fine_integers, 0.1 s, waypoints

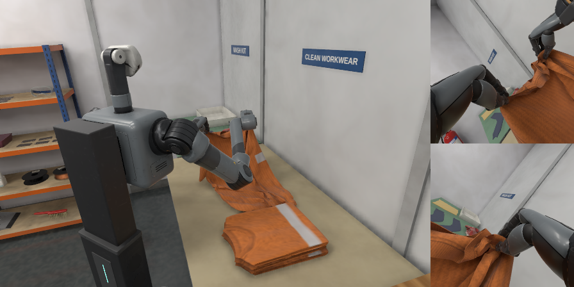R 747 -135 318, 60 30 -74, 66 34 67, 2, tips 15 33 125, 24 50 125, 6 52 126, -13 48 121. L 586 18 311, 66 8 -75, -74 -9 -66, 0, tips 17 -39 124, 24 -50 125, 6 -48 125, -13 -47 121. Base. Camera -551 -748 791, 78 49 -38, 51 -86 -6
74663,-13549,31837,13628,22355,8618,207,1477,3256,12461,2375,5035,12488,560,5192,12623,-1266,4821,12147,58647,1777,31143,-18915,16725,-6398,0,1706,-3877,12408,2368,-4953,12463,560,-4843,12511,-1259,-4740,12109,0,0,0

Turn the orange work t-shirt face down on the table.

73272,-19032,31837,14070,21982,8467,0,1882,5595,11677,2278,3762,11996,560,4397,12168,-1248,4769,12078,58975,-2684,31143,-18614,17178,-6620,0,1890,-5912,11632,2273,-3703,11973,560,-4150,12139,-1307,-4817,12103,-2,0,650
